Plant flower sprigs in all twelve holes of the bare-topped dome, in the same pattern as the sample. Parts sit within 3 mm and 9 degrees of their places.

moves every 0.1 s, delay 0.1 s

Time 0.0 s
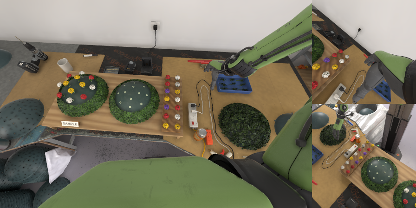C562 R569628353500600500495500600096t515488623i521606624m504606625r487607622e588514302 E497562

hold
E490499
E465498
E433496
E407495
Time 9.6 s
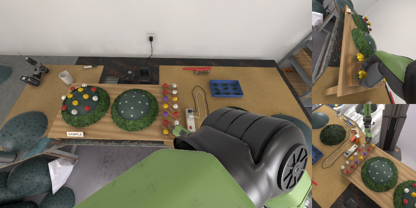C560 R535697310505592540417482552023t515528625i524566626m506566626r490540566e589611235 E467560

Rt501503499i500497499m500497499r500500498
R500500500m500498500
Rt500503500
R500500500i499498500
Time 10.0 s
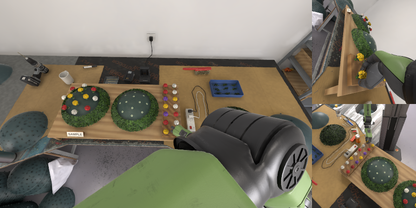C560 R535697310505592540417482552023t515526624i524564625m506564625r490540564e589611235 E467560

R500499500
R500494500500499500500
R500487500500498500500
R497478503499498500500
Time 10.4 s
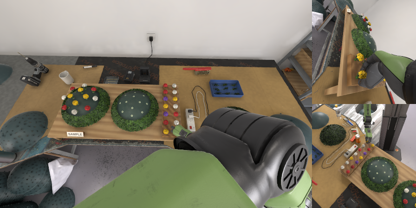C560 R535697310505592540417482552022t515526624i524564625m506564625r490540564e590611235 E467560

R493471508498499500500
R483468516498502500500
R473469524499505500500
R465473529501507500500
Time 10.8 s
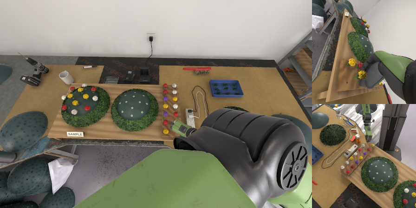C560 R532685314505593537416483552022t515527624i524564625m506564625r490540564e595607240 E467560

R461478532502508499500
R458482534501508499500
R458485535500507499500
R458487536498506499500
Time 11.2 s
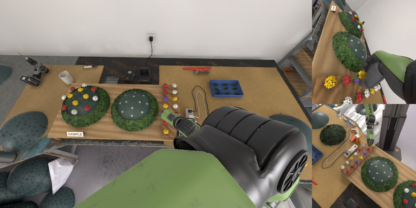C560 R516676327510592538422483560022t515527624i524564625m506564625r490540564e581620243 E467560

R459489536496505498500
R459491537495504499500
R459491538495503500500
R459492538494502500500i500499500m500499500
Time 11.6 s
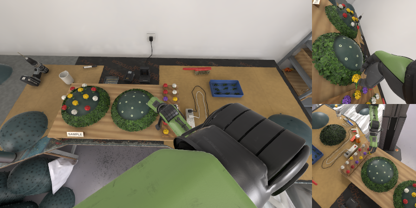C560 R499671342514593532427488567020t515528624i523563625m506564625r490540564e556633254 E467560

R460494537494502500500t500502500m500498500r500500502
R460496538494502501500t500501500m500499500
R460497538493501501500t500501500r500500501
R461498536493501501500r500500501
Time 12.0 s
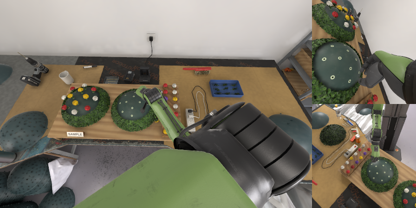C560 R482668358515596523429494570017t515530624i523562625m506562625r490540565e535635272 E467560

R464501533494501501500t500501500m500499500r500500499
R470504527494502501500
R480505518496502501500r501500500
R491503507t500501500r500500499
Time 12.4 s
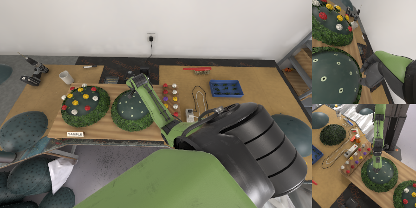C560 R468669370515598514430500571016t515530624i523562625m506562625r490540565e519628289 E467560

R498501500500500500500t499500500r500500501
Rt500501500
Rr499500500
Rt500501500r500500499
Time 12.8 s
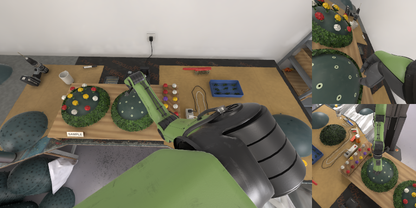C560 R465670374514598511431502572015t515531624i523562625m506561625r490540566e516627292 E467560

R503497497501499500500t500498500i500502500m500502500
R508493492503498499500t500493500i500507500m500507500r501500500
R518491483506497499500t500488500i500512500m500512500r500500501
R527492475507496498500t500489500i500511500m500512500
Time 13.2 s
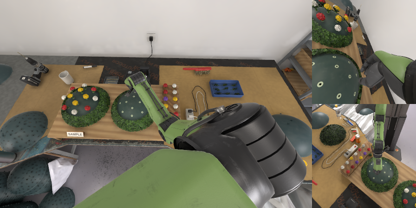C560 R466668372514598514430501571019t515530624i523564625m506563625r490540565e518628289 E467560

R534494468508496498500
R538495465509496498500
R540497463509496498500
R541498462508496497500
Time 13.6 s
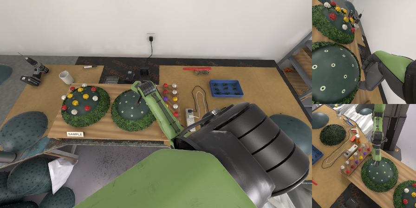C560 R479665360516595526426494567040t515519624i523575625m506575625r490540566e532634275 E467560

R540500463508496498500
R541501463509496499500
R541501463509495501500
R542502463508494503500
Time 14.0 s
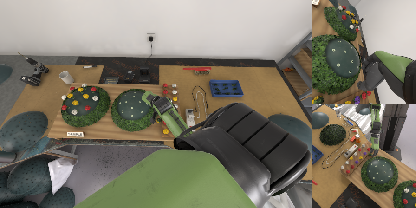C560 R496665345516591539422487561041t515519624i523575625m506575625r490540566e554633256 E467560

R542502464507492505500
R541503466505488506500
R539503469501485505500
R536504471497484503500
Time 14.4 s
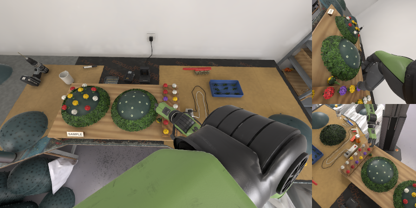C560 R513665330505586550416476549041t515519624i523575625m506575625r490540566e585618246 E467560

R532504474494483500500
R529505476493483497500
R527507477493485495500
R525509479494487495500
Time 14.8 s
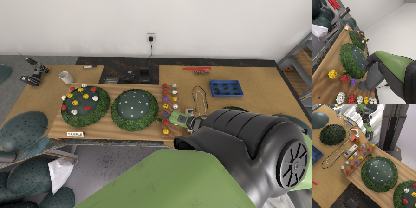C560 R527667318492590543407478528041t515519624i523575625m506575625r490540566e608593257 E467560

R519510484497492497500
R511511491500499500500
R505509495502502501500
hold
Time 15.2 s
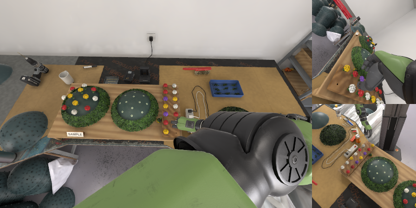C560 R535671311491592538403483518041t515519624i523575625m506575625r490540566e612585261 E467560

hold
hold
hold
hold
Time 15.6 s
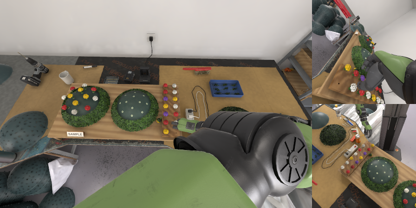C560 R535672310491592539403482519041t515519624i523575625m506575625r490540566e612586259 E467560

R500494500500495498500
R498489501500492496500
R494490505498499497500
R490494509497509500500
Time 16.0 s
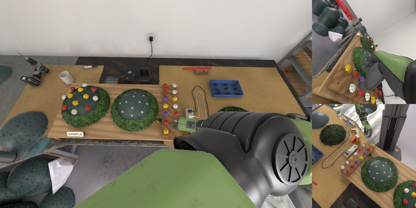C560 R535670311491592538402485513041t515519624i523575625m506575625r490540566e613582265 E467560

R487498510499516503500
R485503509501518504500
R484506510502518504500
R483509513501518502500
